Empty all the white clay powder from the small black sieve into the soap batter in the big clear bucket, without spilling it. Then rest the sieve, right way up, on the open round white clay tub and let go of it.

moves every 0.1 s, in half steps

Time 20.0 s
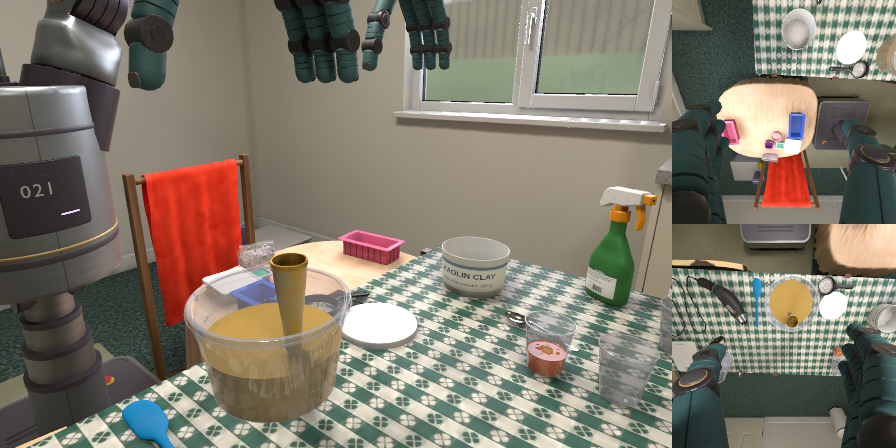C518 R478495381500600500566500575202t500381732i537616735m500616735r463616735e372378400 L538492522500600500434500425202t500620732i537383734m500383734r463383734e435362534

R496500499 L496500499
Li500497499r500497499
Li500483493r500483493
Li500472487r500472487
Li500462478r500462478
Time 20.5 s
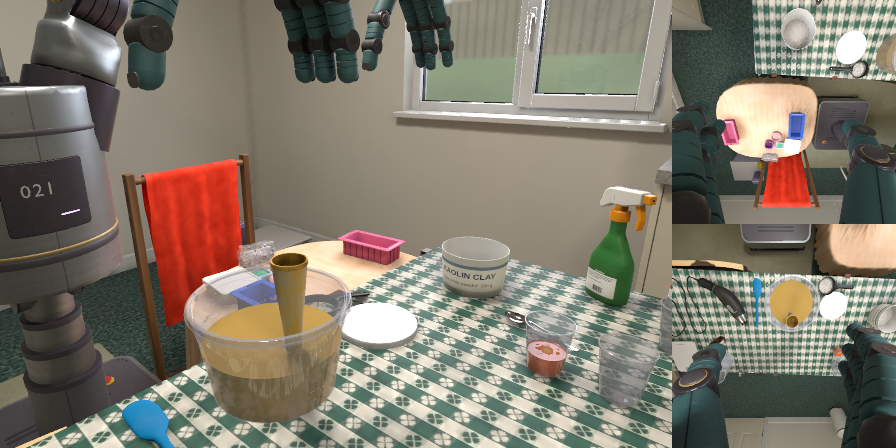C518 R478495381500600500566500575202t500381732i537616735m500616735r463616735e372378400 L538492521500600500434500425202t500620732i537362726m500383734r463362726e435362534

Li500473482r500473482
Li500481486r500481486
Li500490492r500490492
hold
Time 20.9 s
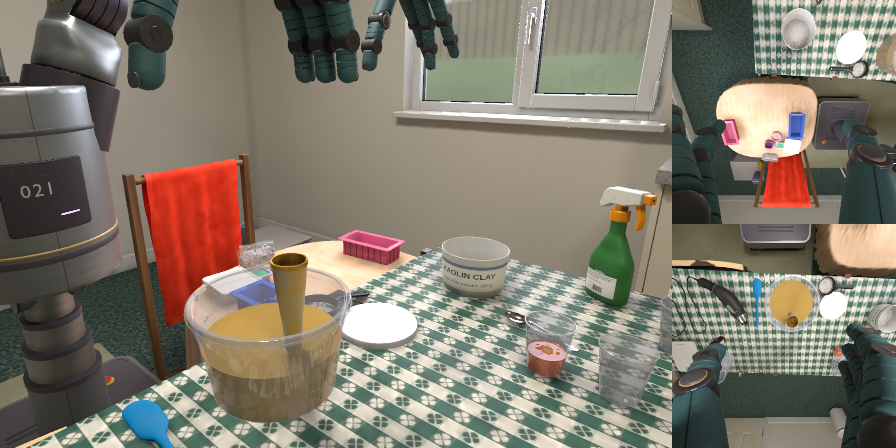C518 R478495381500600500566500575202t500381732i537616735m500616735r463616735e372378400 L538492522500600500434500425202t500620732i537336707m500383734r463336707e435362534

Lt500499500m500501500
L495502497500502500500t500494500m500506500
L493506492500506498500t500488500m500512500
L488516481498512498500t500489500m500512500
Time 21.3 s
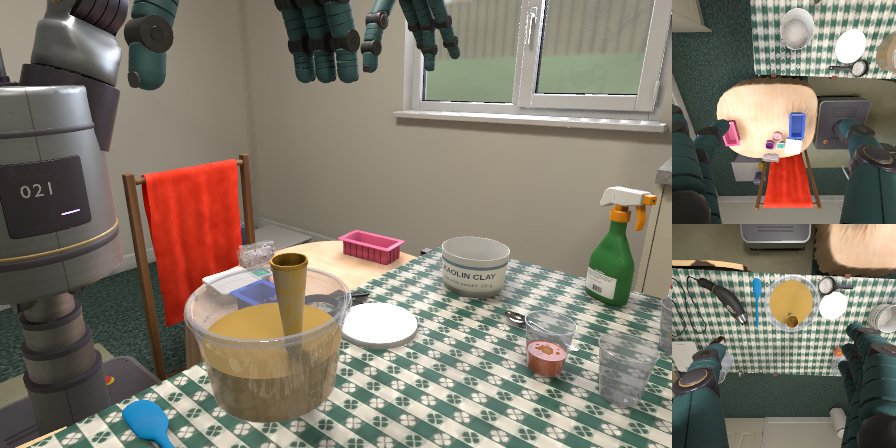C518 R478495381500600500566500575202t500381732i537616735m500616735r463616735e373378400 L537493521501600500432501427190t500611732i537338708m500392735r463338708e435362534

L482526470499520496500t500490500m500511500
L478538460497526495500t500493500m500511500
L475544454497530495500t500494500m500511500
L474550451497530495500t500494500m500511500
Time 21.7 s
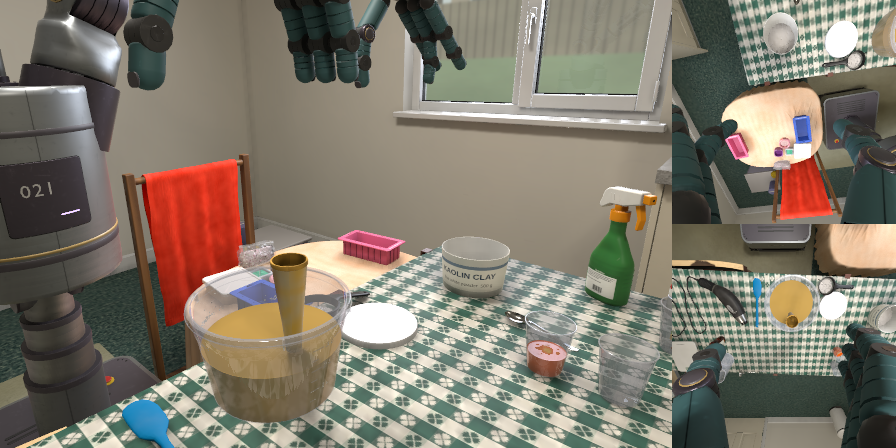C518 R478495381500600500566500575202t500381732i537616735m500616735r463616735e373378400 L534501512503600498419501441168t500602733i537338708m500406735r463338708e435361534

L472552449497532495500t500493499m500511500
L472552449495532497500t500492499m500511500
L474552449495530497500t500492499m500511500
L474554451495530497500t500492500m500512500
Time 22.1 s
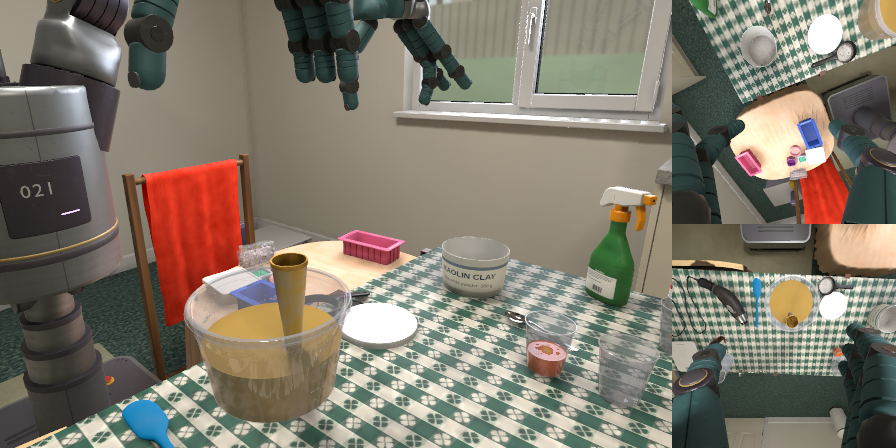C518 R478495381500600500566500575202t500381732i537616735m500616735r463616735e373378400 L529512502505600495408502461145t500593732i537338708m500419735r463338708e436362532

L474558451495530497500t500491500m500512500
L474558451493530496500t500491500m500512500
L475560454493528496500t500490500m500512500
L473560453493528496500t500490500m500512500
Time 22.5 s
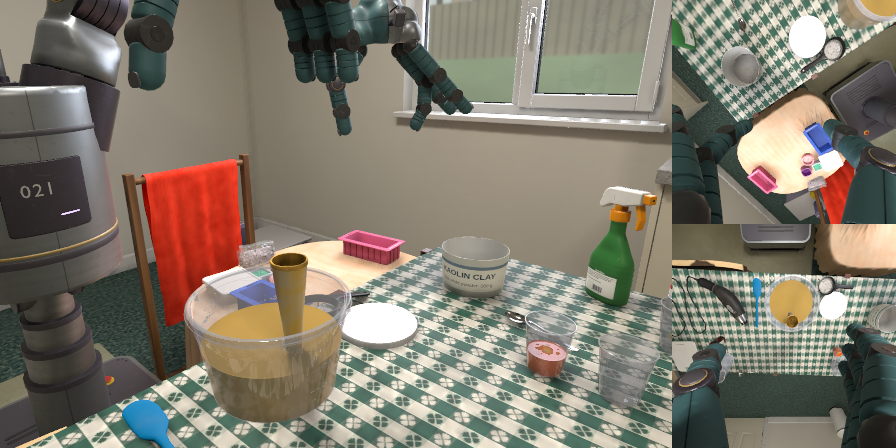C518 R478495381500600500566500575202t500381732i537616735m500616735r463616735e373378400 L525524492505599490402503481121t500583732i537338708m500434735r463338708e440365531

L475560454495530497500t500490500m500512500
L475562454494530499500t500490500m500512500
L477562454494530499500t500490500m500512500
L477564456494528499500t500490500m500512493
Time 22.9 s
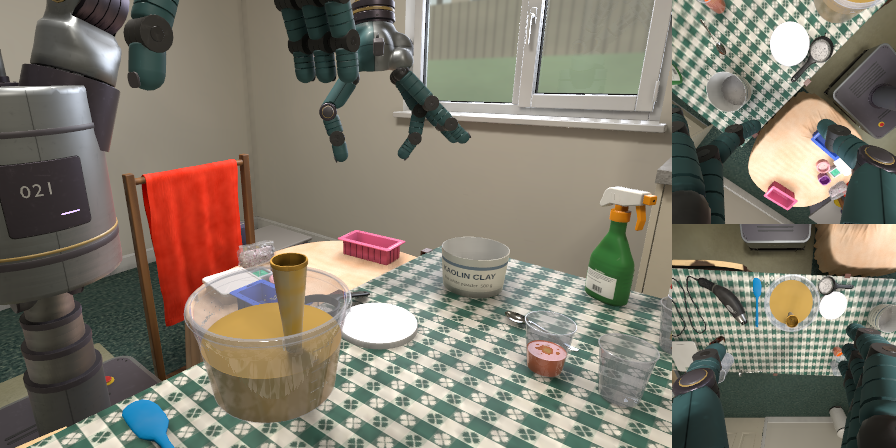C518 R478495381500600500566500575202t500381732i537616735m500616735r463616735e372378400 L521536482503599486400504503096t500572732i537338708m500448735r463338708e447371528

L477564456492528498500t500489500m500512485
L478566458492528498500t500488500m500512479
L478568460492528498500t500488500m500511483
L480566459492530498500t500488500m500510490
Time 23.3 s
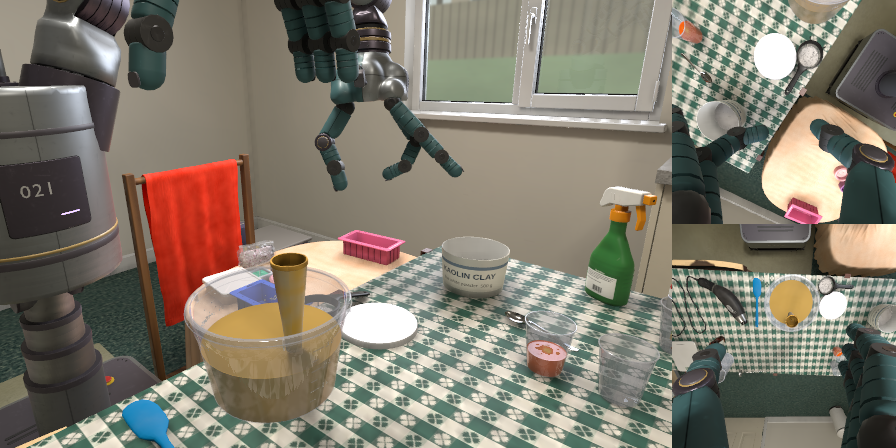C518 R478495381500600500566500575202t500381732i537616735m500616735r463616735e372378400 L517550473500598482403505524066t500559732i537338708m500465713r463338708e454379526

L480566461492530498500t500488495m500509496
L481568463494528499500t500488488m500506499
L481570465494528501500t500489484
L483570466494530501500t500488480
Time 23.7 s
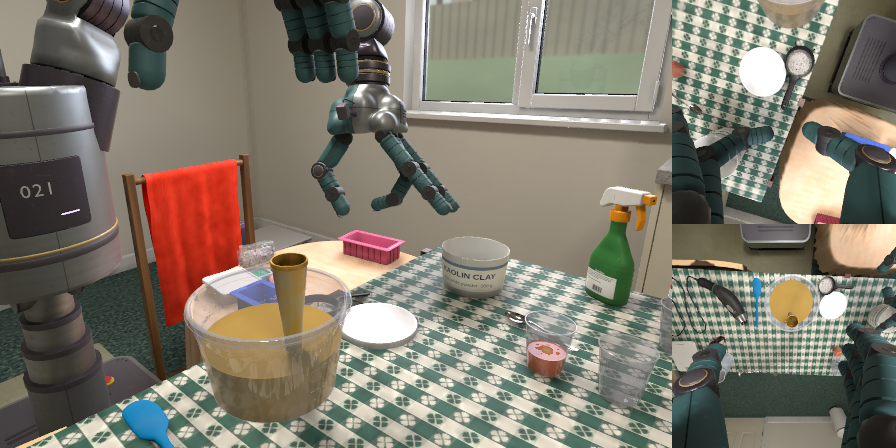C518 R478495381500600500566500575202t500381732i537616735m500616735r463616735e372378400 L513564465495598479411505544044t500544719i537338708m500472711r463338708e463389525

L486568470492530500500t500489486
L487566475492528498500t500491492
L488562479494526499500t500494498
L490554481494524499500t500495500
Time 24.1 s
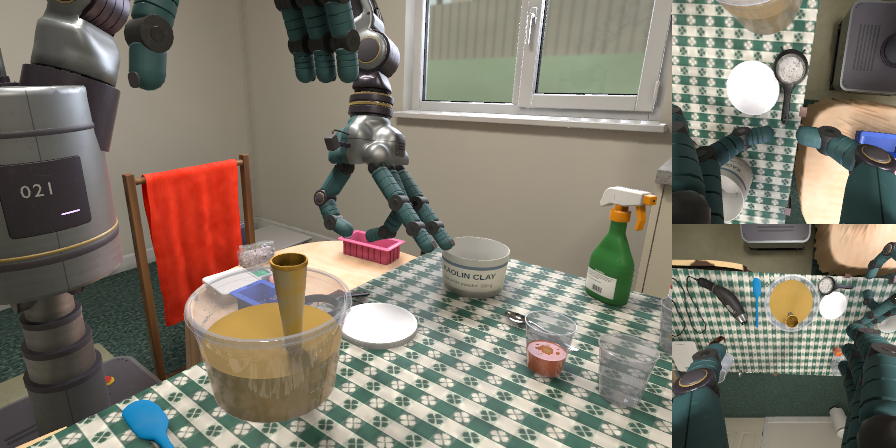C518 R478495381500600500566500575202t500381732i537616735m500616735r463616735e372378400 L511577460490597477422507562033t500533707i537338708m500472711r463338708e471402525

L492544488496518501500t500503504i500501500m500508497r500501500
L495532493496512499500t500506501i500498498m500501500r500498498
L497520497498506500500t500500499
L497510497498504498500t500496498m500496501
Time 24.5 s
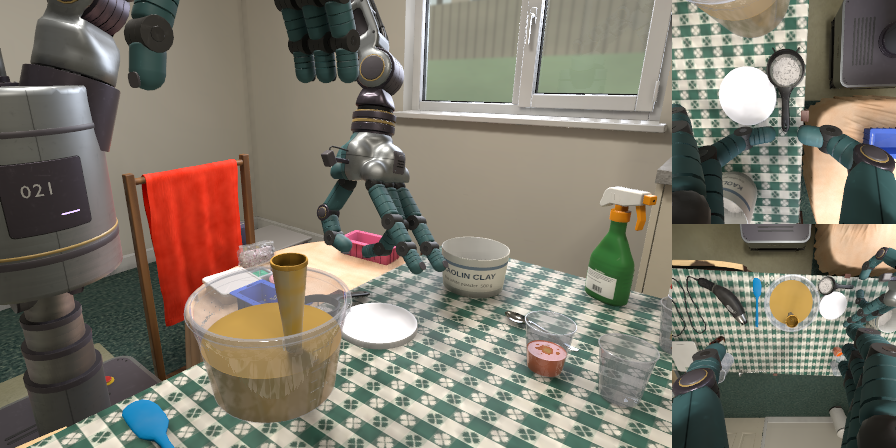C518 R478495381500600500566500575202t500381732i537616735m500616735r463616735e372378400 L510583459487596476427507568033t500535708i537340710m500474710r463340710e475410526

Lt500495499i500494494r500494494
hold
hold
Li500496497r500496497
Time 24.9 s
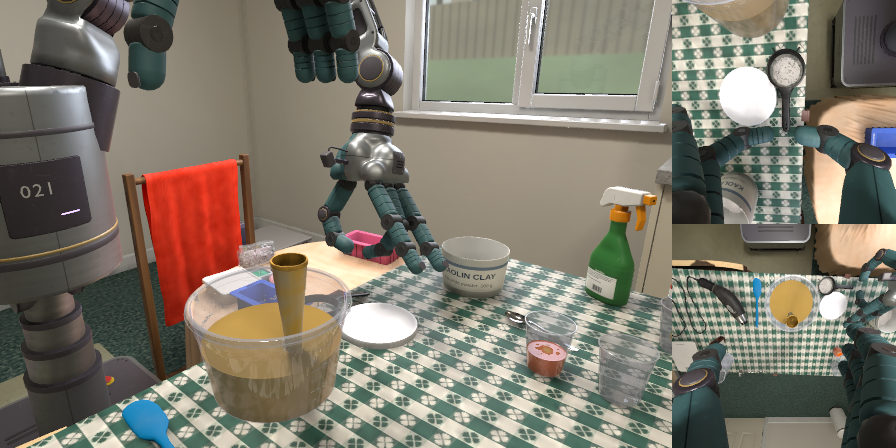C518 R478495381500600500566500575202t500381732i537616735m500616735r463616735e372378400 L510583459488596476428508569030t500531708i537340710m500472710r463340710e475410526

hold
Li500495496r500495496
L496500501i500498498r500498498
hold
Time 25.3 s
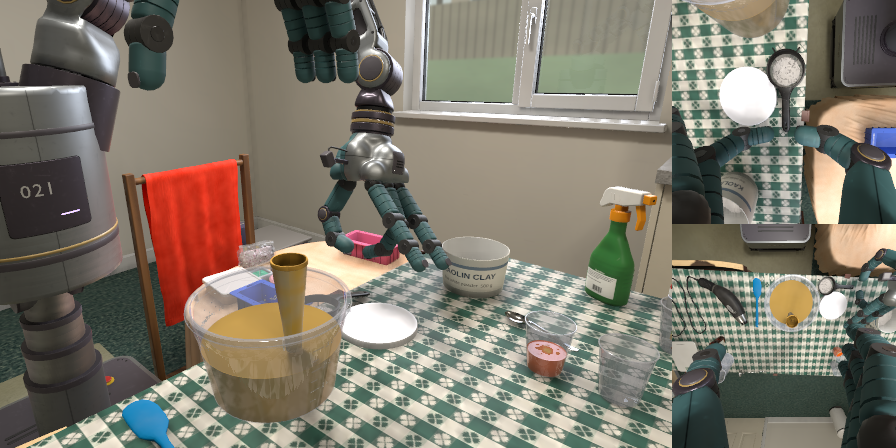C518 R478495381500600500566500575202t500381732i537616735m500616735r463616735e373378400 L510583459488596476428508569030t500531708i537336707m500472710r463336707e475410526

hold
Li500498498r500498498
hold
L498504500
L498514498
L498528498
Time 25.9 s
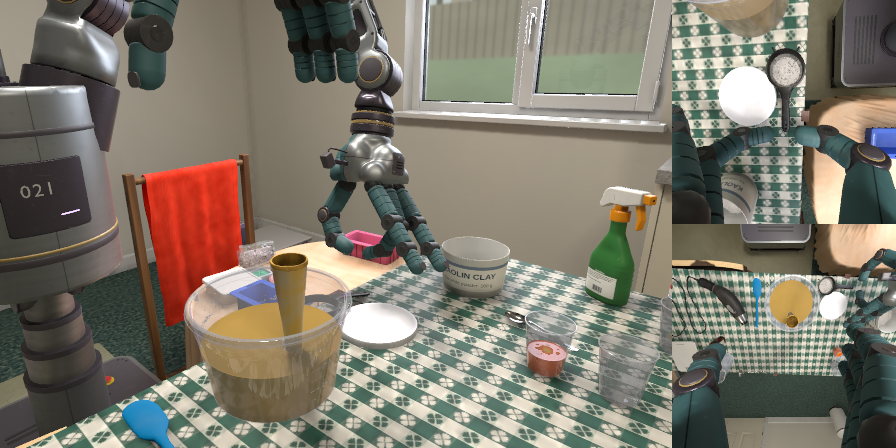C518 R478495381500600500566500575202t500381732i537616735m500616735r463616735e372378400 L510584459488596476428508569030t500531708i537338709m500472710r463338709e475411525

L499544496500500502500
L499556496
L499558496
L498554498498498498500
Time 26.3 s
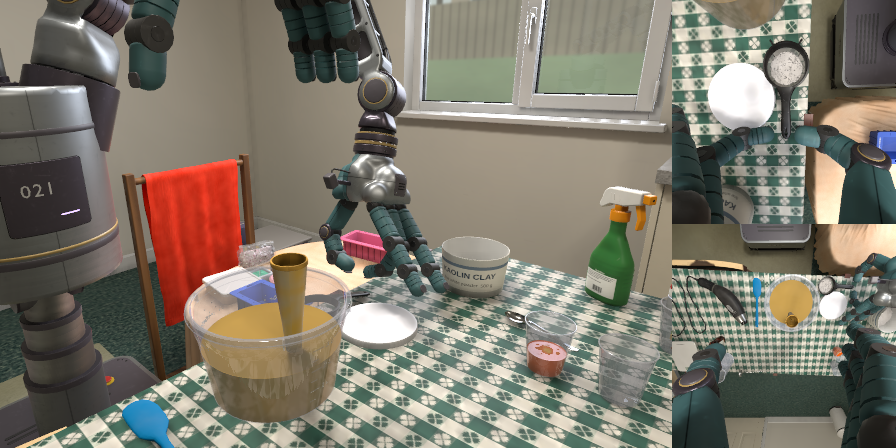C518 R479495381500600500566500575202t500381732i537616735m500616735r463616735e372378400 L511595458486596476428507569030t500531708i537338709m500472710r463338709e479420524

L498546500
L498538502
L498530500
L498524500
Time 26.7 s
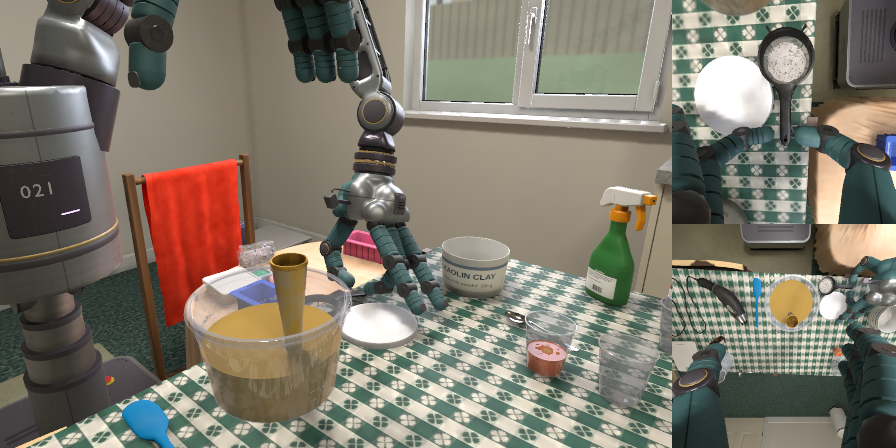C518 R478495381500600500566500575202t500381732i537616735m500616735r463616735e372378400 L511603458487596475427508568030t500531708i537338709m500472710r463338709e481427523

L496516499
L498508500500500500500
hold
L498500500
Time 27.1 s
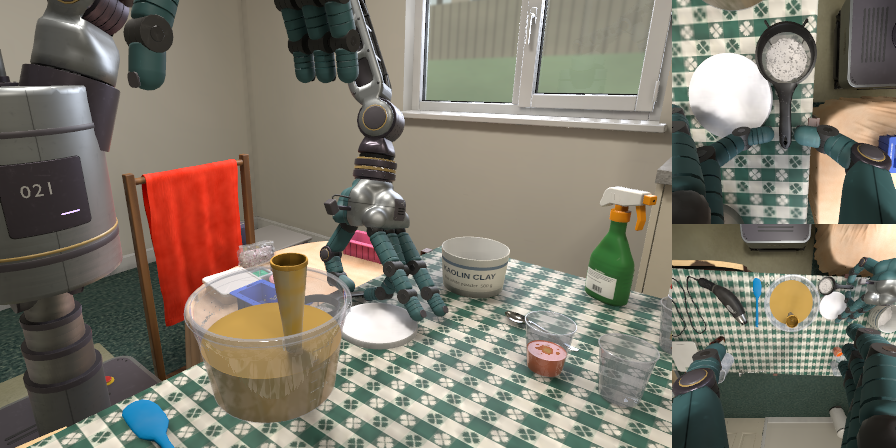C518 R478495381500600500566500575202t500381732i537616735m500616735r463616735e372378400 L511605458487596475427507568030t500531708i537338709m500472710r463338709e481429523

hold
Lt500497500i500498497m500503500r500498497
Lt500495500m500505500
hold
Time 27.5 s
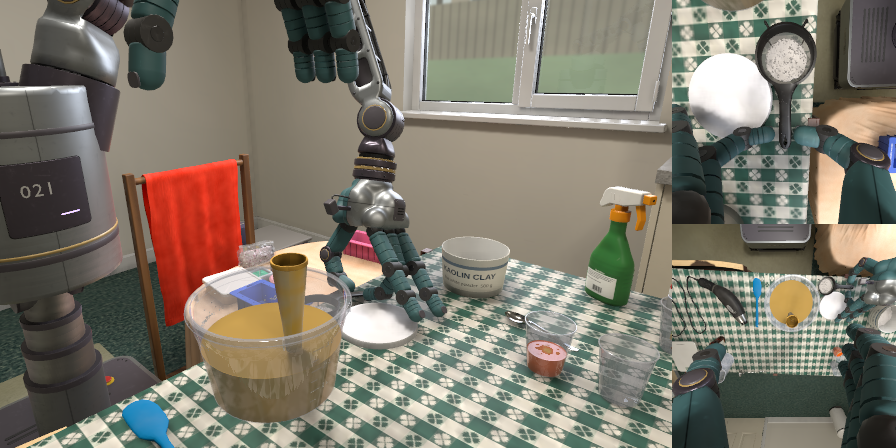C518 R478495381500600500566500575202t500381732i537616735m500616735r463616735e372378400 L511605458487596475427507568026t500529708i537341711m500474710r463341711e481429523

Lt500496500m500505500
Lt500497500m500505500
Lt500497500
Lt500496500m500505500
